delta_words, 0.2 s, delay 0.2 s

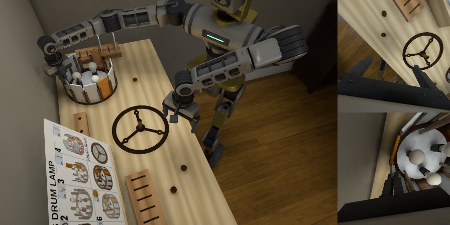R -466 837 769, 1 100 0, 65 0 76, 5. L 66 722 475, 0 100 0, -84 0 55, 110. Base. Camera 969, 3 81 58, 100 -4 0

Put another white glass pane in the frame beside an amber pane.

R down 11 close 5 L right 0 B500500500
